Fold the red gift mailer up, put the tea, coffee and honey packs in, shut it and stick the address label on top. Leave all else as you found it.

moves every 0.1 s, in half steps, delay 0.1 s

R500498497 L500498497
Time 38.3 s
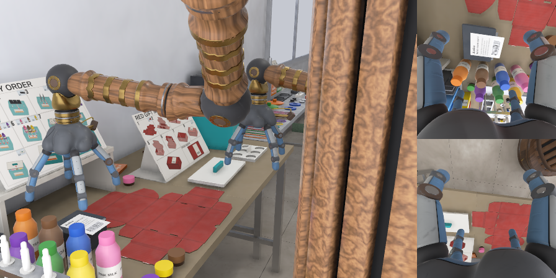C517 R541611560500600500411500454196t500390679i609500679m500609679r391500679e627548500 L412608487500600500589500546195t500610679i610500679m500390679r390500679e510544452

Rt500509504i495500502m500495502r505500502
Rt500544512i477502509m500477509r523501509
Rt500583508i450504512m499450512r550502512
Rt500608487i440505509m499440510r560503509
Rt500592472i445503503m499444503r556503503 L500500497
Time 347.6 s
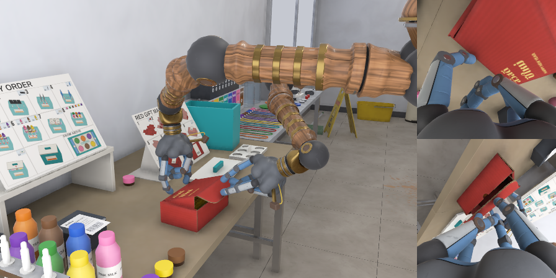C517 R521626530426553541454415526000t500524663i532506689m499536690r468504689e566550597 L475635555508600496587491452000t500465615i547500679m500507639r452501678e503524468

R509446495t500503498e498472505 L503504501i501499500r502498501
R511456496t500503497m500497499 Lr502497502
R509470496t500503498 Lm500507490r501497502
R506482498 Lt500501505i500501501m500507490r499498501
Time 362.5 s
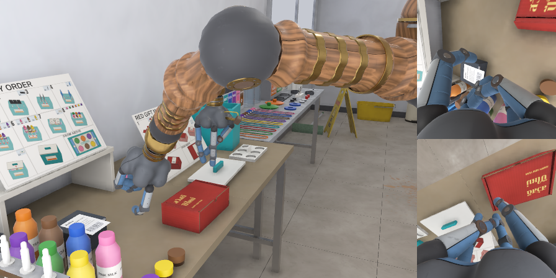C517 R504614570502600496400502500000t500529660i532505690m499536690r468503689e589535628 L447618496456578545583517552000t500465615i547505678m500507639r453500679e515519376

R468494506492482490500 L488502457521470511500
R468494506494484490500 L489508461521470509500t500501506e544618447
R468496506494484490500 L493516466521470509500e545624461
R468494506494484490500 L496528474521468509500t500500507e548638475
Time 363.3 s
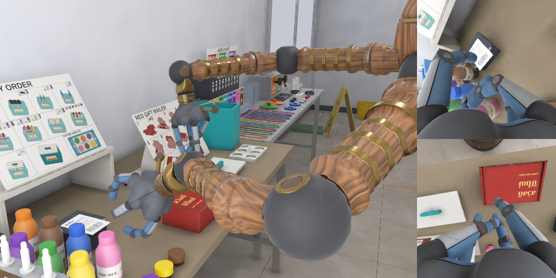C517 R490612571521597488405517474000t500529659i532505690m499537690r468503689e574537612 L443627482428557539550504586000t500465615i547505678m500507639r453500679e537572361

R490496502499494496500 L503520497508488505500e534576517
R496498501499496498500 L504510499503494503500e522548513
R500498500 Lt500501506e508522510
L503498501500498500500
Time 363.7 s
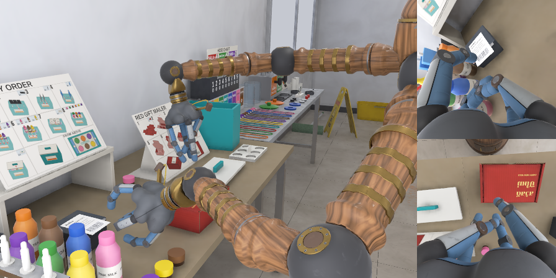C517 R487612571525596487407520469000t500529659i532505690m499537690r468503689e571537608 L442631481423553536543501590000t500465614i547505678m500508639r453500679e543583363

L503498501t500500507
hold
hold
hold
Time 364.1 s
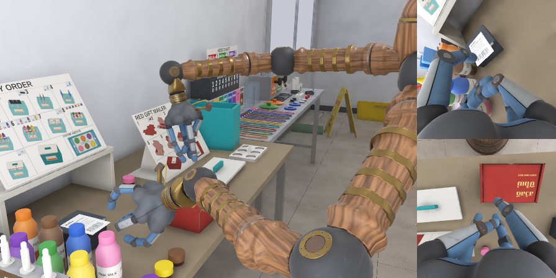C517 R487612571524596487407519469000t500529659i532505690m499537690r468503689e571537608 L443631481423553536542500591000t500465615i547505678m500507639r453500679e543583363

R505498502 Lt500501505
hold
hold
R503498501 Lt500501506
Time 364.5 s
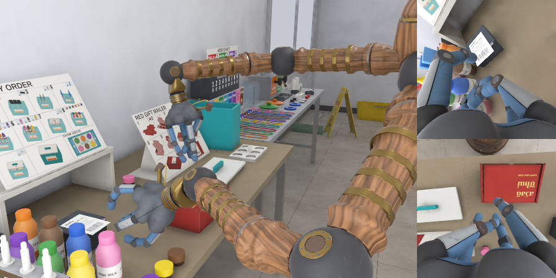C517 R487612571524596487407519469000t500529659i532505690m499537690r468503689e571537609 L443631481423553536542500591000t500465614i547505678m500508639r453500679e543583363

hold
Lt500500507i493495501r507500501
hold
Li493496501r507500501
Li493499501r507500501
Lt500501505i493500501r507500501
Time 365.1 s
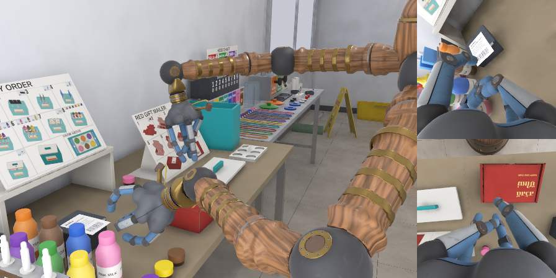C517 R487612571524596487407519469000t500529659i532505690m499537690r468503689e571537609 L443631481423553536542500591000t500465615i540500679m500507639r460500680e543583363

Li493500501m500507489r507500501
Li493500501r507500500
Lt500501506i493500500r509500499
Li491500499r510500498
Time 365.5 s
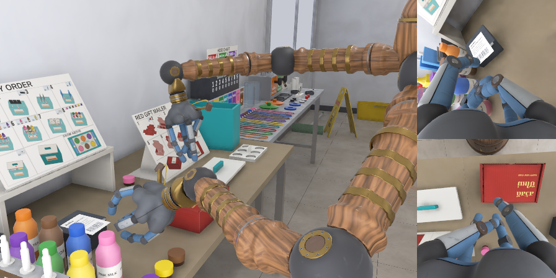C517 R487612571524596487407519469000t500529659i532505690m499537690r468503689e571537609 L443631481423553536542500591000t500465614i532500681m500508639r468500681e543583363

Lt500500507i491500498r508500498
hold
hold
L475520514t500501507e504544533
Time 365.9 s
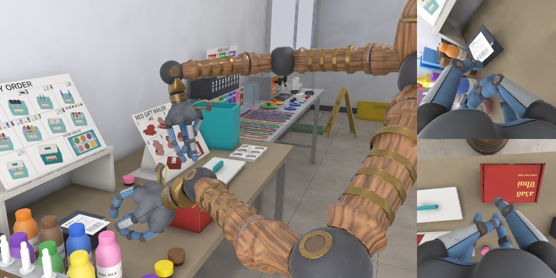C517 R487612571524596487407519469000t500529659i532505690m499537690r468503689e571537609 L443631481423553536542500591000t500465615i523500679m500507639r477500679e543583363

L447540525t500501505m500507490e507578562
L445540530e495562564
L452526525501498502500e480526548
L462512519t500501506e473504536
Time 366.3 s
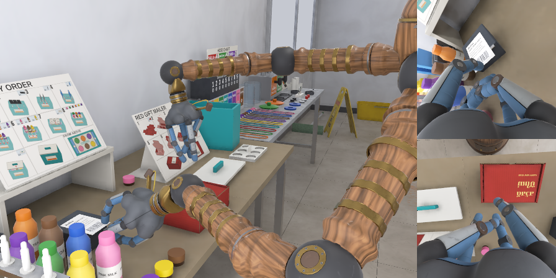C517 R487612572524596487407519469000t500529659i532505690m499537690r468503689e571537609 L432638486423554535542500591000t500465615i522500679m500507639r477500679e542594374

L471500513
L485496510t500501507m500507490
hold
Lm500507490
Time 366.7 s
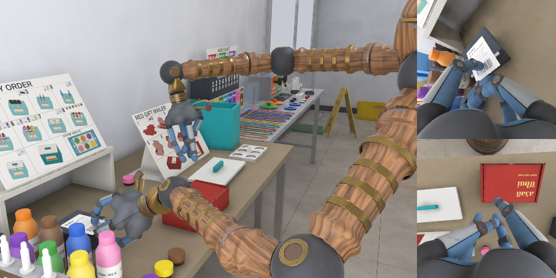C517 R487612571524596487407519469000t500529659i532505690m499537690r468503689e571536609 L426639489423553535542500591000t500465614i522500679m500508639r477500679e539594377

hold
Lt500501505
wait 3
L503496501t500500506m500507489
Lt500500507
hold
hold
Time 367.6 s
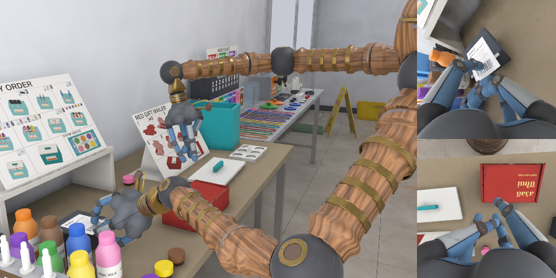C517 R487612571524596487407519469000t500529659i532505690m499537690r468503689e571537609 L427639489423553535542500591000t500465614i522500679m500508639r477500679e539594377

Li489500496r509500497
Lt500501505i488500495r512500495
Li488500495r512500495
Li489500494r512500494
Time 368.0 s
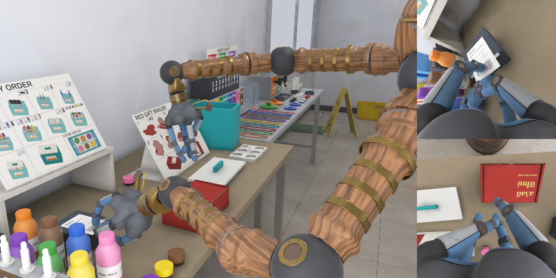C517 R487612571524596487407519469000t500529659i532505690m499537690r468503689e571537609 L427639489423553535542500591000t500465615i513500675m500507639r486500676e539594377

Li489500495r511500495
L503498501t500500506i489500494r511501494
Lt500500507r512501493
Lr512501492
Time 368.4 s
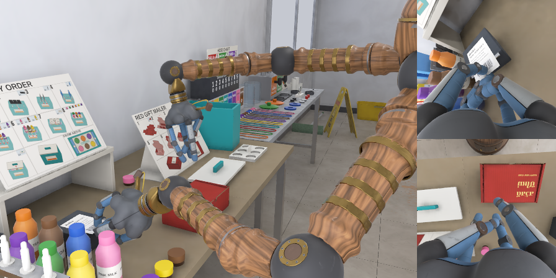C517 R487612571524596487407519469000t500529659i532505690m499537690r468503689e571537609 L427639489423553535542500591000t500465614i510500674m500508639r491500674e540594377

Li489499493
hold
Lt500501505
hold
L503498501
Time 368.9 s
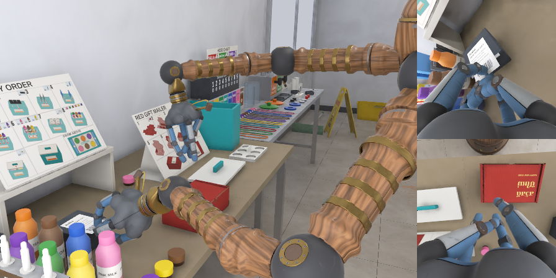C517 R487612571524596487407519469000t500529659i532505690m499537690r468503689e571537608 L427639489423552535542500591000t500465615i510500674m500507639r492500673e540594377

L501490502
L499480503
L497470503
L497462503e477474500
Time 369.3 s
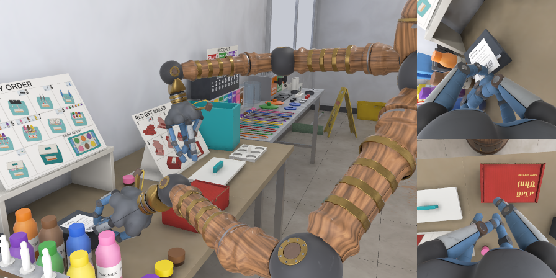C517 R487612571524596487407520469000t500529659i532505690m499537690r468503689e571537609 L426636489423553535542500591000t500465614i509500674m500508639r493500672e538593377

L493456505t500500507e473468502
L488450507e470468505
L487440509t500501505e468464506
L489434511e468462506
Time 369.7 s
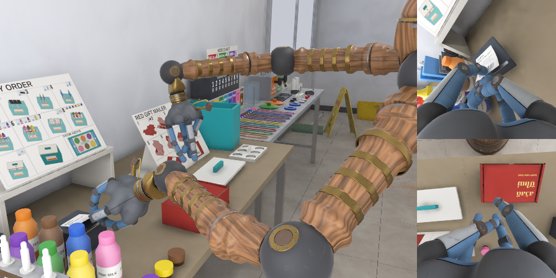C517 R487612571524596487407519469000t500529659i532505690m499537690r468503689e571537609 L423627490423553535541500591000t500465615i509500674m500507640r494500672e533586377

L510432515e475466503
L540438521499500498500e485476499
L569456529499502498500e496496501
L588478535e506514504
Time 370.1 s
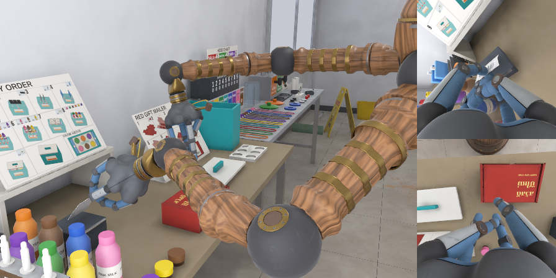C517 R487612571524596487407520469000t500529659i532505690m499537690r468503689e571536609 L428613494423554535542500591000t500466614i509500674m500508639r494500672e530581376

L597490540499502498500e507524512
L596492544e503524518
L594496550497502499500e509548535
L590496555e515564550
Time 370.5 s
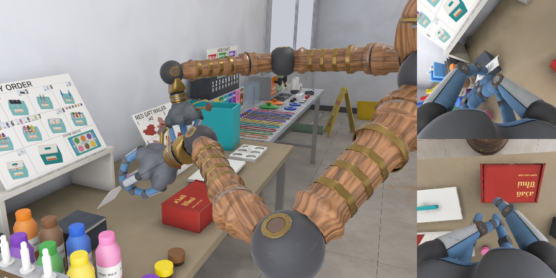C517 R487612571524596487407520469000t500529659i532505690m499537690r468503689e571537609 L448611502424554536543500590000t500466614i509500674m500508639r494500672e532588379

L586496563499502498500e503552559
L584496568e489532560
L580498570e480524565
L579498572499502498500e496544579
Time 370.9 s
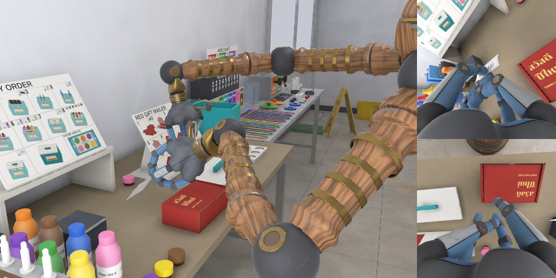C517 R487612572524596487407520469000t500529659i532505690m499537690r468503689e571537608 L466610516425555537545500589000t500466614i509500674m500508639r494500672e532596391

L579498572e510558588
L579496572e504542588
L577496571498500501500e497528587
L575498572498502501500e516544592
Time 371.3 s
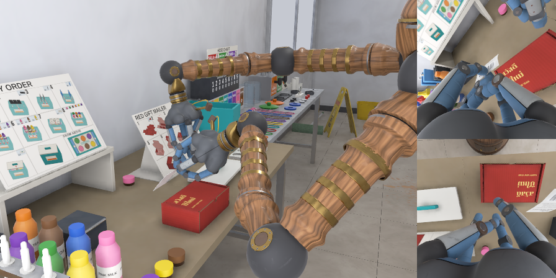C517 R487612572524596487407519469000t500529659i532505690m499537690r468503689e571536608 L483610532426556537545500589000t500466614i509500674m500508639r494500672e532606410

L570500565499502498500
L561498554
L542496537
L526498522
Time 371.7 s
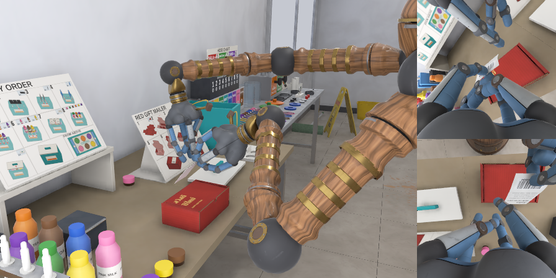C517 R487612572524596487407519469000t500529659i532505690m499537690r468503689e571537608 L497610545428558538546500589000t500466614i509500674m500508639r494500672e535612425

L512500508e495496510
hold
hold
L502498499
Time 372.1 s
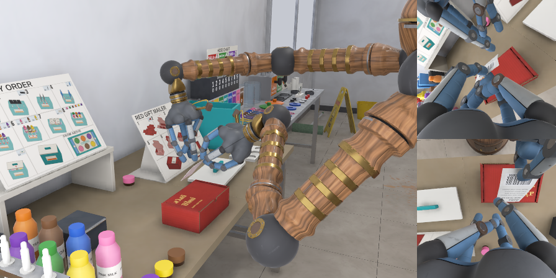C517 R487612572524596487407519469000t500529659i532505690m499537690r468503689e571537608 L499610547427557538546500589000t500466614i509500674m500508639r494500672e535612427

R503498497 L503502501
R498506484499500498500 L503522501e526524496
R493514466499500496500 L502542499e553542493
R491518459499500496500 L504550499e550538490
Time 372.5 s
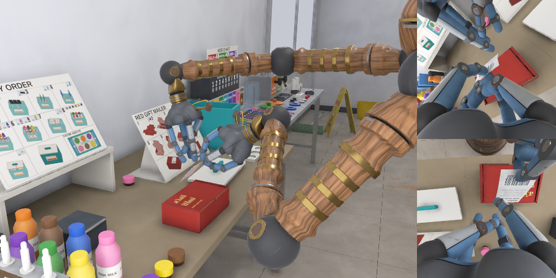C517 R487613569525596487407520469000t500529659i532505690m499537690r468503689e569538605 L499613547427558538546500589000t500466614i509500674m500508639r494500672e541616426

R491516459499500496500 L507546495499500498500e531522486
R493516460497500497500 L510540494499500496500e519514488
R494518462497500497500 L514534492498500494500e514510491
R499520468499500496500 L519532493495500493500
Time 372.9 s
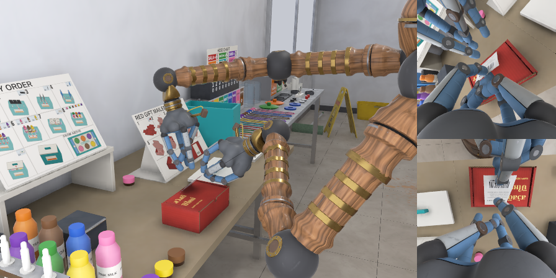C517 R485617560528595485408523469000t500529659i532505690m499537690r468503689e565541598 L500623546428559537546500589000t500466614i509500674m500508639r494500672e546620423

R504520473 L518528491495500491500
R512520480 L515526494492500484500
R516520485498500501500 L511522496490500480500e492496518
R518520491 L508512499492500486500
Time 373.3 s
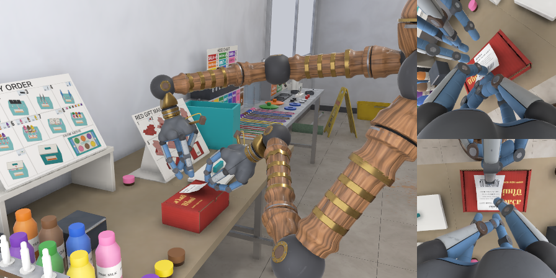C517 R485622555530594485408524469000t500529659i532505690m499537690r468503689e564544596 L503630545434567534546500589000t500466614i509500674m500508639r494500672e547621425

R519518493
R511510496500500500500
hold
hold
